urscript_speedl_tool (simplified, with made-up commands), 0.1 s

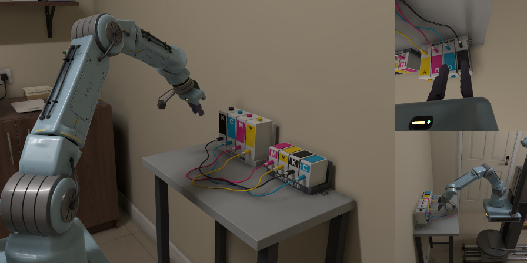R -6 354 1279, 40 88 27, -55 0 83, 24. Camera 525, 0 32 95, 100 0 0

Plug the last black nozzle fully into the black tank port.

speedl(in_tool([0.016, -0.001, -0.044, 0.00, 0.00, 0.00]), a=5)
rq_move(169)
